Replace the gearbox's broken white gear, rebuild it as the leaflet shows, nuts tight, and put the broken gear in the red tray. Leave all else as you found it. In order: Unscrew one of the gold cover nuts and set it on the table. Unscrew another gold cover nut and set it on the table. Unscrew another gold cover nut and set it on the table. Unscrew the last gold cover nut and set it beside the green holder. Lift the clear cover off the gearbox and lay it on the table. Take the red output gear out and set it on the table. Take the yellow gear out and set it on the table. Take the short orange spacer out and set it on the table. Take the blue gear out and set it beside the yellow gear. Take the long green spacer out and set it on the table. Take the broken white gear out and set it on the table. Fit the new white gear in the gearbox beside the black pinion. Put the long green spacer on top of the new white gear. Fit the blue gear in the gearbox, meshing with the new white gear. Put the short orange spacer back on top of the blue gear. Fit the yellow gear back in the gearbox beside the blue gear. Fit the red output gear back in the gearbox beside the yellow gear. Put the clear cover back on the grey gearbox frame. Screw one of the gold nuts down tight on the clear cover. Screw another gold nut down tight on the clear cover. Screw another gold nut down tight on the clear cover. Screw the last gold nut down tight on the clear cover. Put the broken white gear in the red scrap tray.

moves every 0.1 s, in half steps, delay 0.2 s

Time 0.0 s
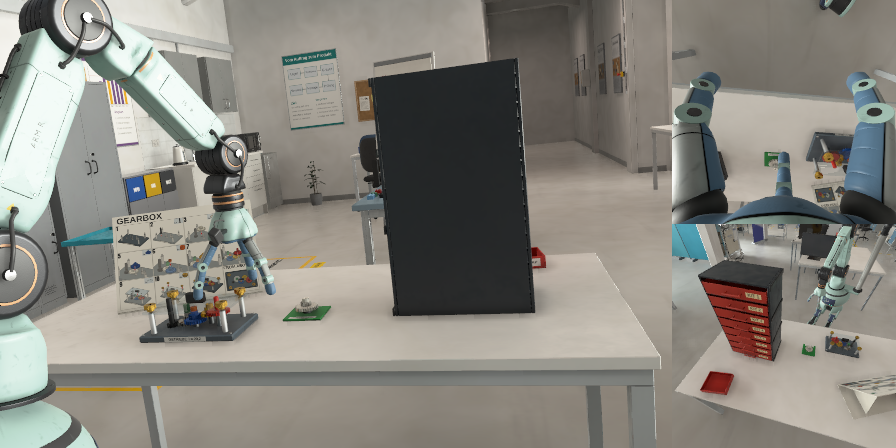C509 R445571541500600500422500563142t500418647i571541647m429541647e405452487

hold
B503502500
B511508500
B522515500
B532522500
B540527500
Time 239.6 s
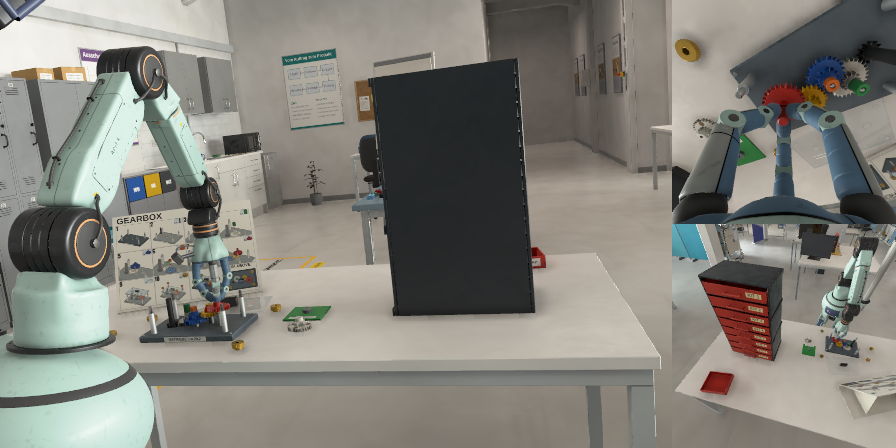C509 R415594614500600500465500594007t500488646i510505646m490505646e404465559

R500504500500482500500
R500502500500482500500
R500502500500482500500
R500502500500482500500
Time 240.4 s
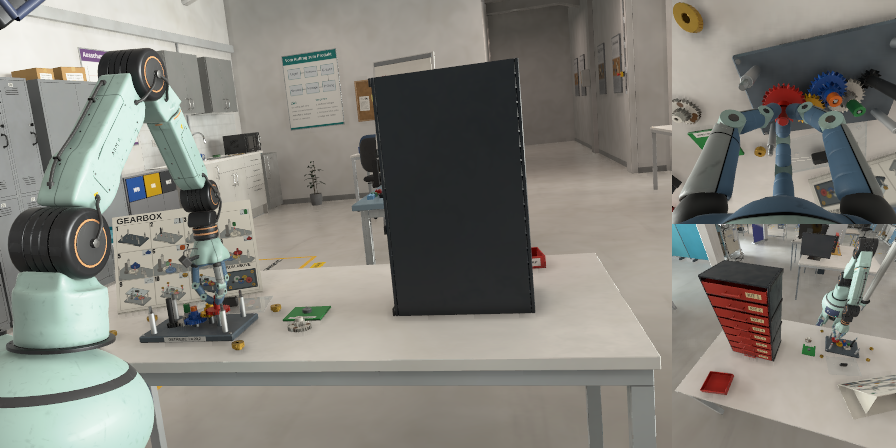C509 R415596614500600500441500580007t500488646i509506646m490504646e404466560

R500506500500522500500
R500504500500524500500
R500504500500516500500
hold
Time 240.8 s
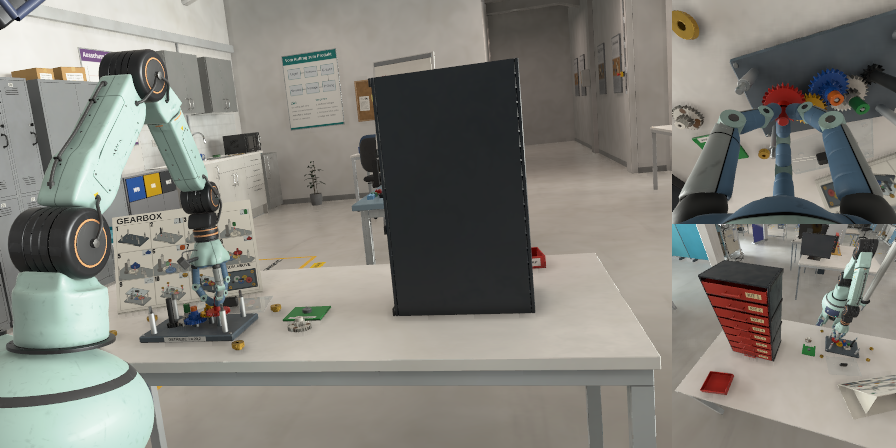C509 R415597614500600500452500588007t500488646i509506646m490505646e404466561

hold
Rt500508496i491494495m509494495
Rt500503499i497498499m503498499
Rt500499500i501500500m499501500
Rt500497500i503501500m497502500
Rt500495500i504502500m496502500
Rt500490500i509505500m491505500
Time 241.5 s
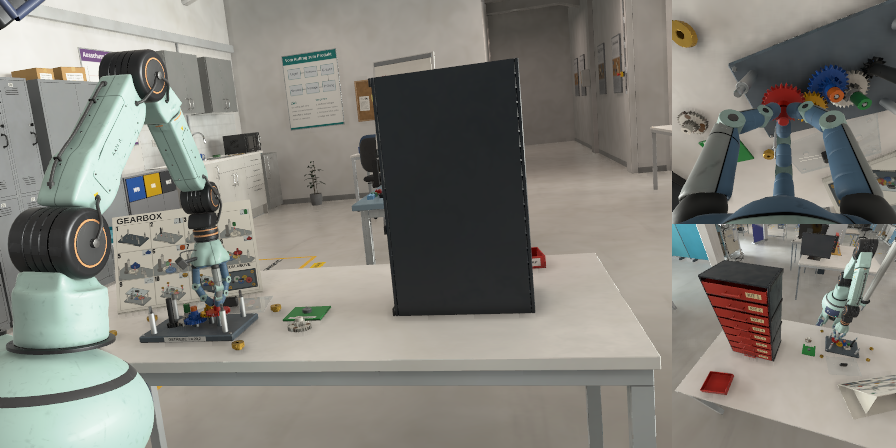C509 R415597614500600500454500589010t500486646i511506647m489506647e404466561

Rt500493500m493504500
Ri505503500
R500496500
R500482500
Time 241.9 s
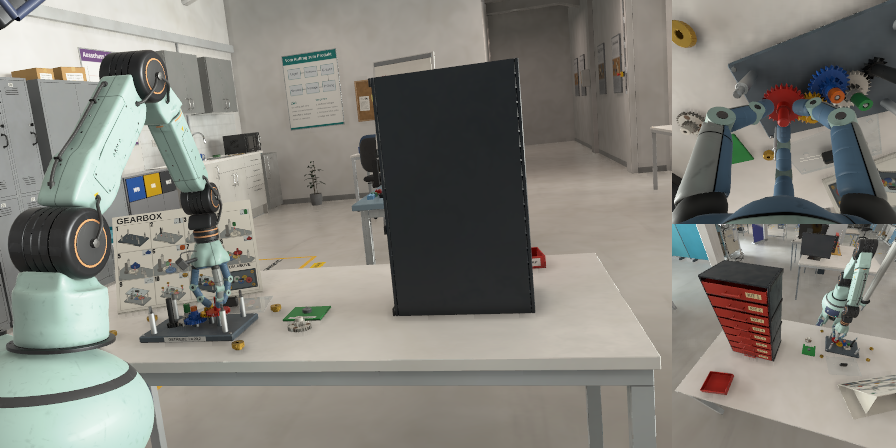C509 R415597614500600500454500589027t500478646i519510646m482510646e405466561

R501466502
R500458512500508500500
R498460529500516500500
R497472552500522500500
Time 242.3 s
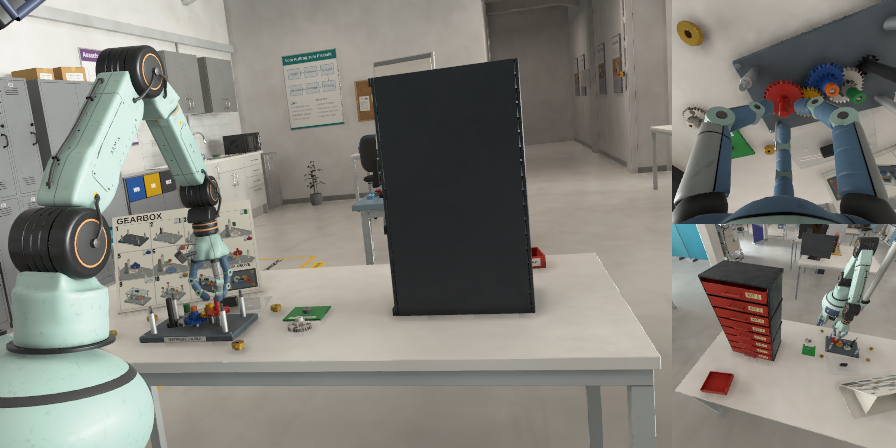C509 R415592615500600500455500589029t500477646i520511647m481511646e404464559

R499486574500526500500
R499496591500530500500
R496500599500534500500
R496504601500536500500
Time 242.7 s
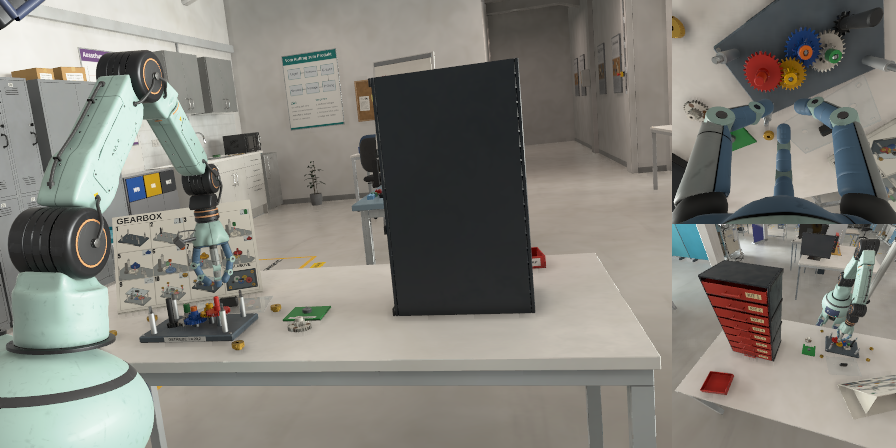C509 R414587628500600500472500596029t500477646i520511647m481511646e403466561

R497508600502534499500
R496520599502534499500
R499534591502532499500
R498548570503528501500
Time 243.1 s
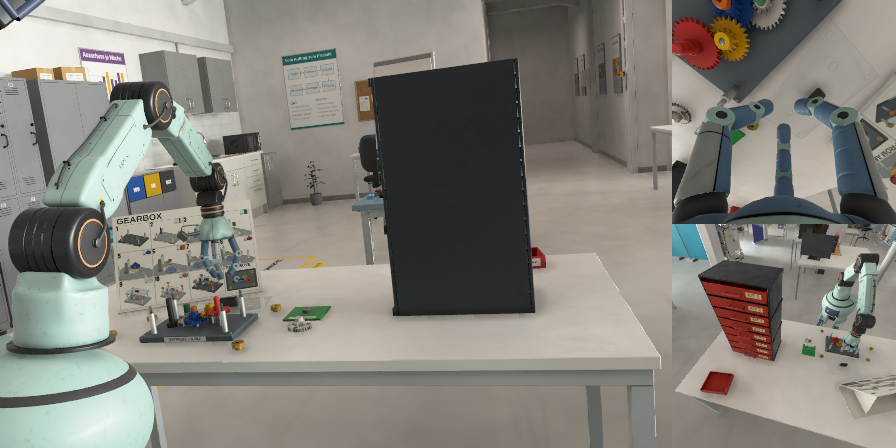C509 R413589653500600499502501600029t500477646i520511647m481511646e402485577

R499556547503526501500
R500550525502520499500
R500542512503514498500
R500528504502508499500
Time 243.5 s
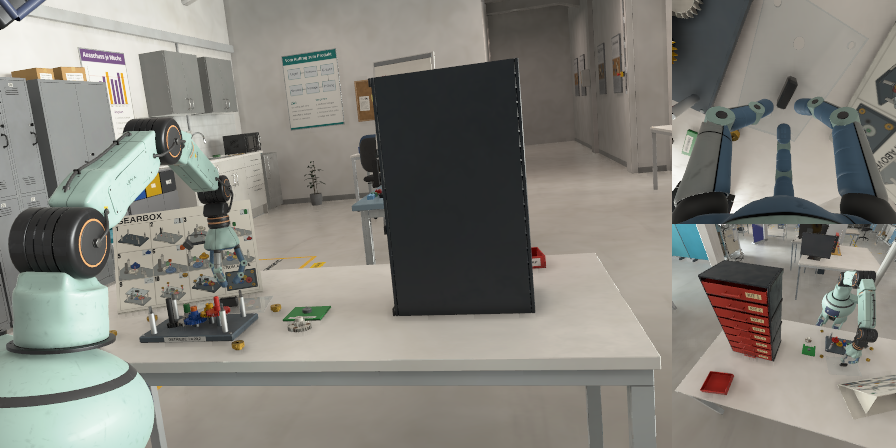C509 R413598663500600499520501598029t500477646i520511647m481511646e401498585

R501514502502504499500
R500506500
hold
hold
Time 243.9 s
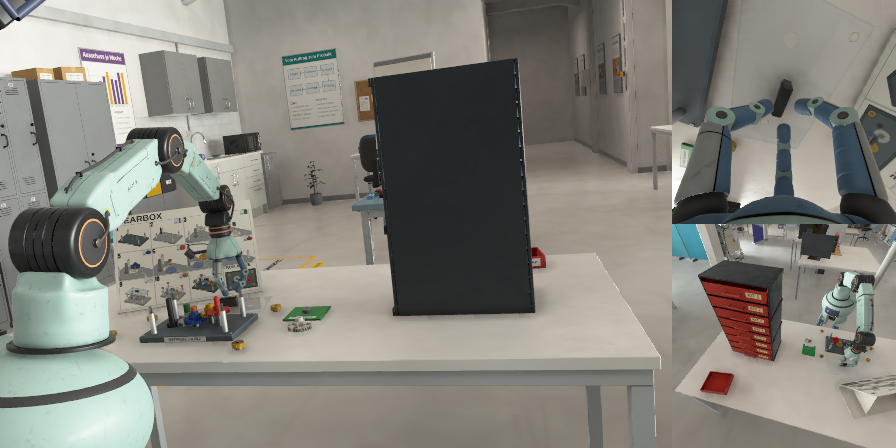C509 R413603665500600500525500597029t500477646i520511647m481511646e401503587

hold
hold
R497504499499492503500t500493500i506504500m494504500
R493506499499482503500
R496510500500476500500
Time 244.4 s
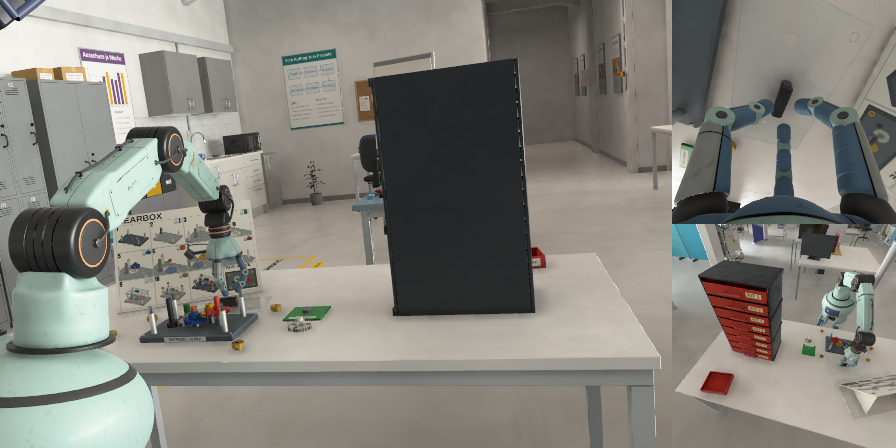C509 R412604664500600500524500597029t500477646i520511647m480511646e401503587

R497514499500476500500
R497520499500486500500m499501500
R500526500
R500524500
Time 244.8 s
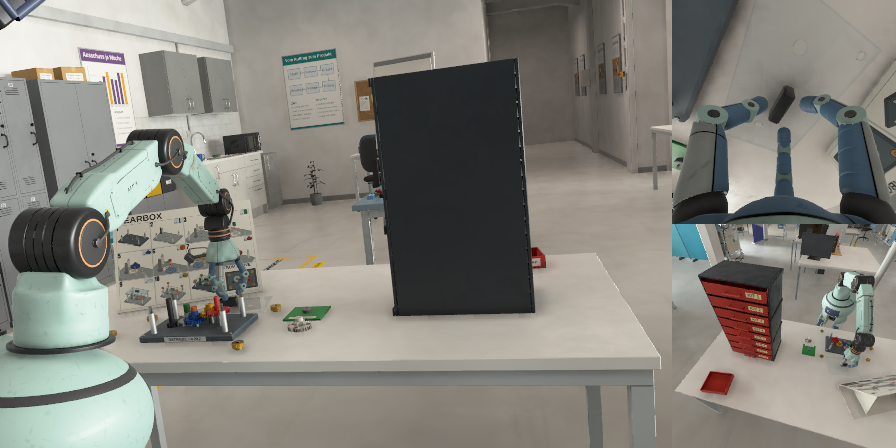C509 R411607664500600500508500600043t500471646i525515647m475515647e401505587

R500518500
R500510500
hold
hold
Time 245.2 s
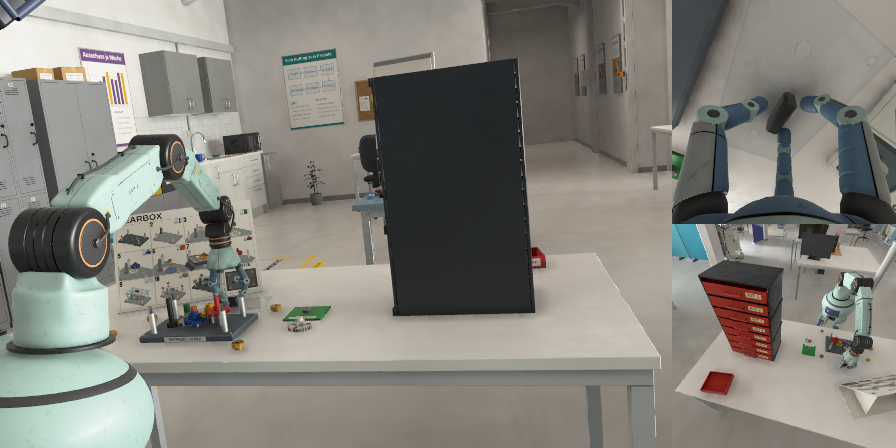C509 R411611664500600500508500600043t500471646i526515647m474515647e401507588

hold
Rt500511500i490494500m510494500
hold
Rt500511500i489494500m511494500
Rt500506500i494497499m506496499
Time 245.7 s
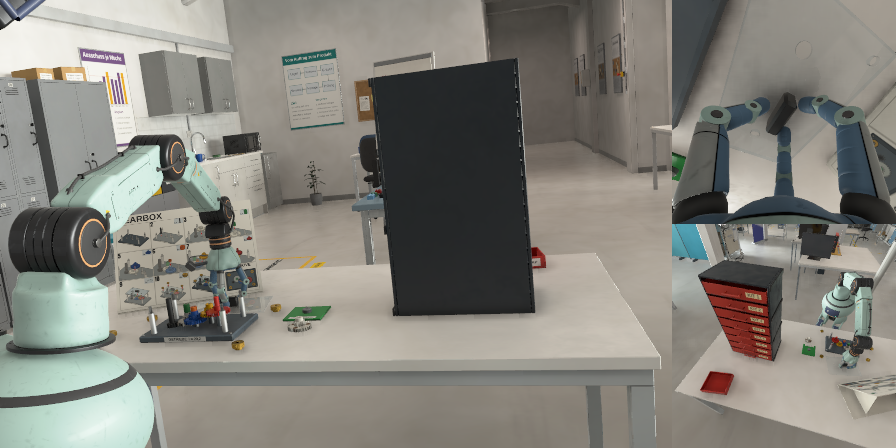C509 R411611664500600500508500600033t500476646i521512647m479513647e401507588

Rt500507496i489493494m510493494
Rt500519488i477485482m524485482
Rt500530479i467479469m533479469
Rt500530479i474480475m526480475
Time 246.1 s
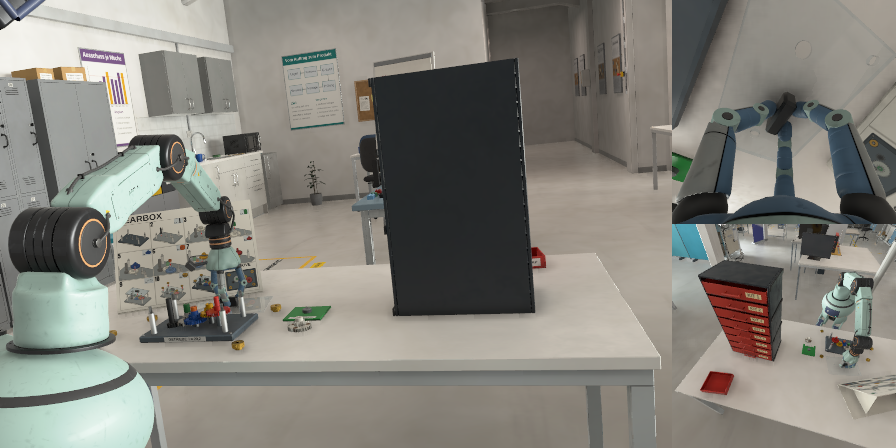C509 R411611664500600500508500600013t500482646i509508644m490509644e401507588

R500494500t500532479i478479479m521479480
R500488500t500530480i475480476m524481477
R500472500t500530481
R500450500500502500500
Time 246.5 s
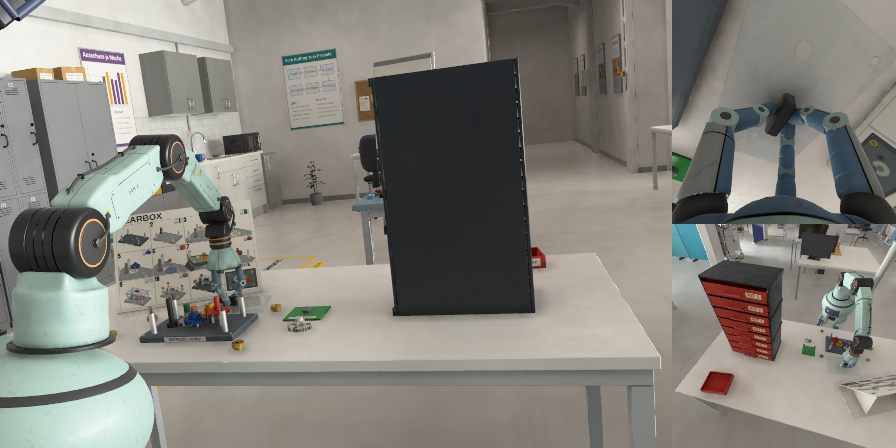C509 R411611664500600500508500600009t500483645i506508642m495509641e401507588

R499428494500506500500
R497410486500508500500m525480476
R493416476498508501500
R491436464498506501500
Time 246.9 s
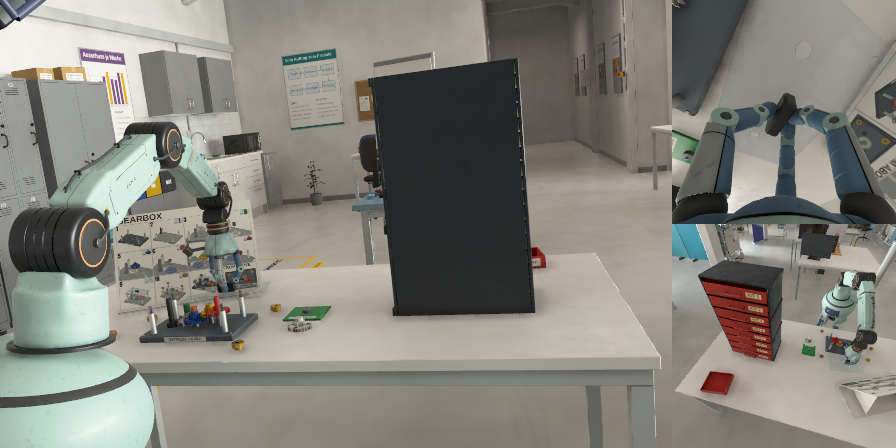C509 R411596663500600500511500599009t500483645i506509642m495509641e401496584

R485460446500506500500
R481482426500508500500
R476494410498508501500
R474498402498508501500
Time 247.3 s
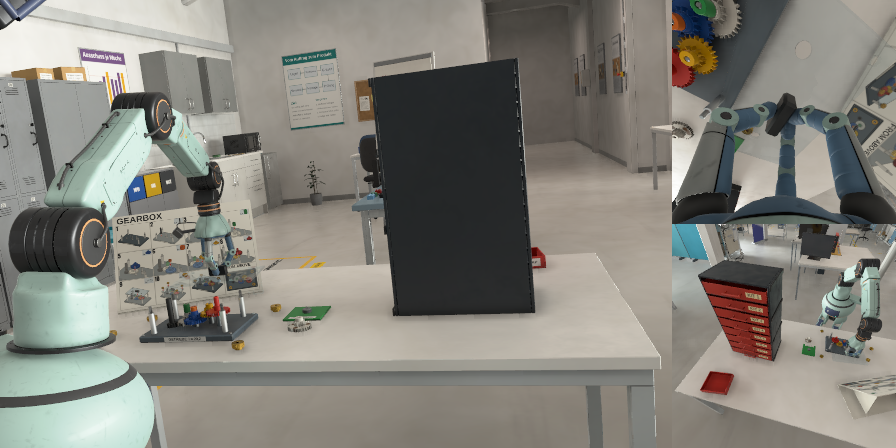C509 R409586653500600501516499599009t500483645i506509642m495509642e400485578

R475498404498508501500
R478498413497508499500
R482498432497506499500
R486498451498504501500
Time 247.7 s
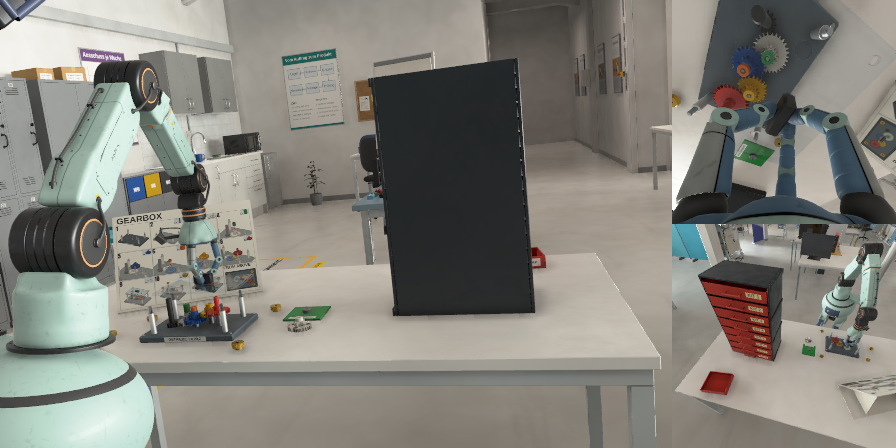C509 R404586632500600501522500598009t500483645i506509642m495509642e399470566

R491498468
R496498484500502500500
R499498494
R499498498498500501500
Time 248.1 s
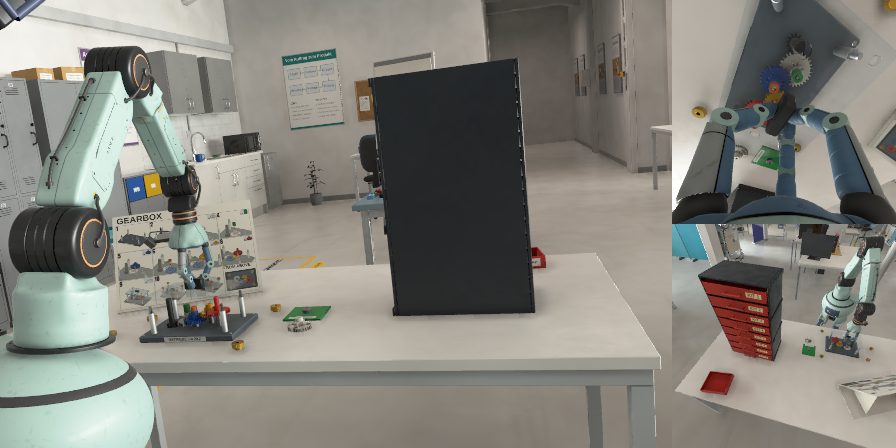C509 R401586622500600500525500597009t500483645i506509642m495509642e398464560

Rm525480475
hold
hold
R501506502502502499500
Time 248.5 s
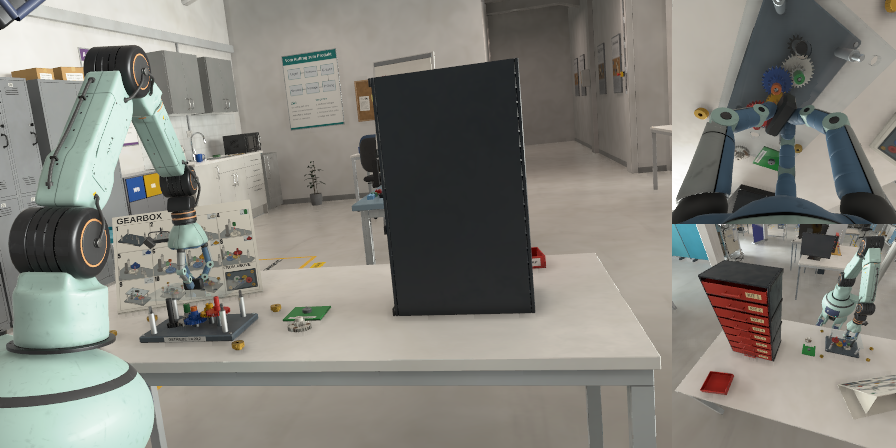C509 R401586622499600500525501597009t500483645i506509642m495509642e398463559

R501512502
R500514500
R502512499499500498500t500529482
R500512500
